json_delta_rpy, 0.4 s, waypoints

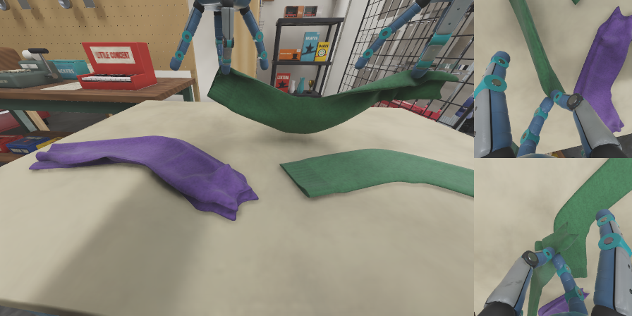R 440 -277 261, 1 0 -100, -75 66 -1, 0, tips 0 -6 125, 75 0 122, 0 7 125, -77 0 121. L 492 22 259, 0 0 -100, -96 -27 0, 0, tips 0 5 124, 75 0 122, 0 -8 123, -84 0 118. Base. Head 0 34. Camera 166 0 283, 82 0 -57, 0 -100 0

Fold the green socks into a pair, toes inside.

{"right": {"position": {"x": -19.0, "y": -89.6, "z": 2.2}, "rotation": {"roll": -0.4, "pitch": 0.0, "yaw": 3.2}, "thumb": {"thumb_x": 0.0, "thumb_y": 17.7, "thumb_z": -11.5}, "index": {"index_x": -0.1, "index_y": 0.0, "index_z": 0.1}, "middle": {"middle_x": 0.0, "middle_y": -24.7, "middle_z": -16.5}, "ring": {"ring_x": 0.9, "ring_y": 0.0, "ring_z": 0.5}}, "left": {"position": {"x": -35.6, "y": -86.5, "z": 1.6}, "rotation": {"roll": 0.0, "pitch": 0.2, "yaw": 3.1}, "thumb": {"thumb_x": 0.0, "thumb_y": -16.3, "thumb_z": -10.3}, "index": {"index_x": 0.1, "index_y": 0.0, "index_z": -0.2}, "middle": {"middle_x": 0.0, "middle_y": 21.4, "middle_z": -13.4}, "ring": {"ring_x": -0.7, "ring_y": 0.0, "ring_z": -0.4}}}
